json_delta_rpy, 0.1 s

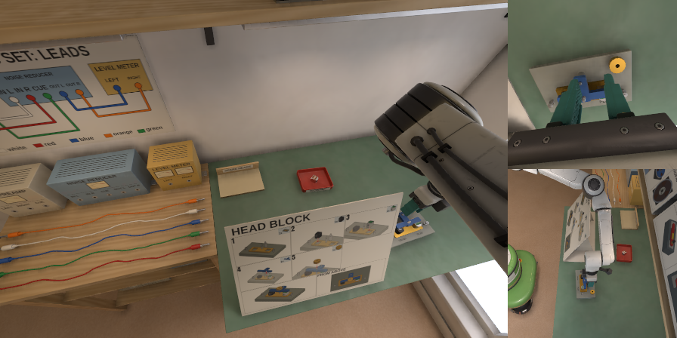R 673 -386 76, 0 0 -100, 6 -100 0, 34. Base. Camera 514 178 680, 58 -14 -80, -24 -97 0

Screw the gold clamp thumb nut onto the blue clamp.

{"arm": {"position": {"x": 2.4, "y": -9.2, "z": -0.9}}}
